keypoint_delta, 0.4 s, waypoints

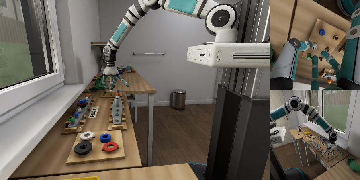R -169 242 1004, 0 100 0, -39 0 -92, 34, tips 0 -25 147, 113 -37 129, 15 20 146, -14 20 147, -107 -35 135. Base. Camera 300, 0 25 97, 100 0 0

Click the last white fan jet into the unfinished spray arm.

R499517501497500489503499509t500505500i499501501m497496500r503495500l494498494 B500501500
